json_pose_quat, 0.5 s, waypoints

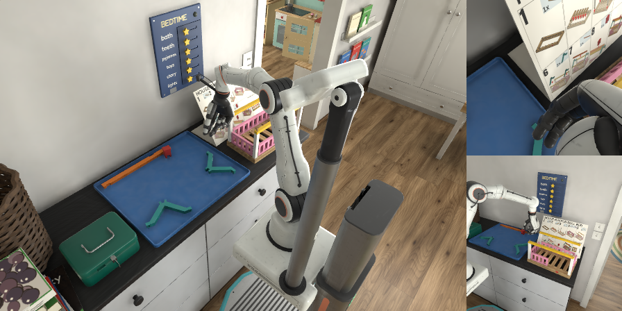R 634 -151 169, -5 64 -77, 27 -73 -63, 29, tips 21 41 177, 34 92 178, 9 92 178, -14 57 94, -31 55 85. Base. Camera -237 675 1086, 49 -57 -67, -75 -66 2
{"arm": {"position": [0.634, -0.151, 0.169], "rotation": [0.340, -0.930, -0.136, -0.023], "gripper": 0.029, "thumb": [0.021, 0.041, 0.177], "index": [0.034, 0.092, 0.178], "middle": [0.009, 0.092, 0.178], "ring": [-0.014, 0.057, 0.094], "little": [-0.031, 0.055, 0.085]}, "base": [0.000, 0.000, 0.000]}

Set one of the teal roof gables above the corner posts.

{"arm": {"position": [0.633, -0.142, 0.091], "rotation": [0.273, -0.952, 0.115, 0.080], "little": [-0.030, 0.056, 0.084]}}
